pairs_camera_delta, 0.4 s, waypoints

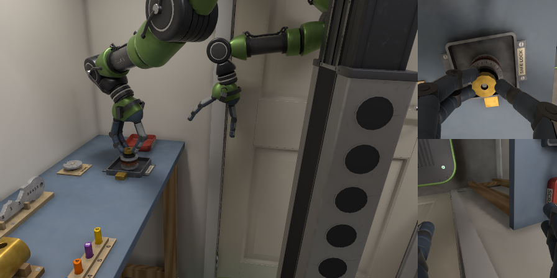R 11 -48 892, -38 85 36, -92 -39 -5, 126, tips 0 -75 146, 12 74 147, -12 74 147. L -232 27 791, -5 93 36, 93 17 -32, 19, tips 0 17 144, 12 -19 147, -12 -20 146. Base. Camera 385, 4 -93 -36

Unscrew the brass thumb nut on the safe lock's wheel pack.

R: position x=+0 y=+0 z=+0 index index_x=+0 index_y=+0 index_z=+0 middle middle_x=+0 middle_y=+0 middle_z=+0 | L: position x=+0 y=-1 z=+1 rotation rx=+0.5 ry=-10.7 rz=-4.6 grip=-15 thumb thumb_x=+0 thumb_y=-30 thumb_z=-17 index index_x=+0 index_y=+27 index_z=-12 middle middle_x=+0 middle_y=+26 middle_z=-12
